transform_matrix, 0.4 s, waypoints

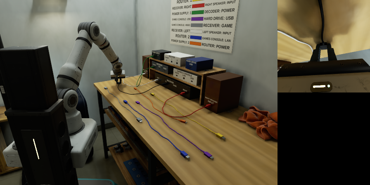R 715 -163 17, 57 7 -82, -12 99 0, 19. Base. Camera -763 -423 491, 93 6 -36, 5 -100 -3
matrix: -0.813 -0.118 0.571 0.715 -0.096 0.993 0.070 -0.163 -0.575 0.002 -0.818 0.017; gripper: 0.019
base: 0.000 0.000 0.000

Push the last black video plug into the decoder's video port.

matrix: -0.810 -0.097 0.578 0.768 -0.080 0.995 0.055 -0.097 -0.581 -0.002 -0.814 0.104; gripper: 0.000
